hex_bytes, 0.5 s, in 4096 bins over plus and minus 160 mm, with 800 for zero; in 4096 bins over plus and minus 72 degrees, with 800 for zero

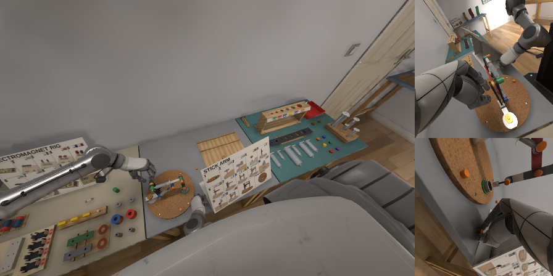R -12 840 189, 49 83 27, -48 0 88, 2, tips 16 37 135, 17 63 136, 7 48 76, -11 43 67. L -286 642 250, 8 98 -20, -94 0 -35, 11, tips 16 -37 134, 25 -64 136, 7 -64 135, -11 -65 131. Base. Head -24 52. Camera 856, 0 79 61, 100 0 0

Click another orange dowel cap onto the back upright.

7EE8047E4800800800FFF8007D28097FC82F8148008017E480080D7F0800800800800800800E4C800800800800800800800800800800800800800800800800800
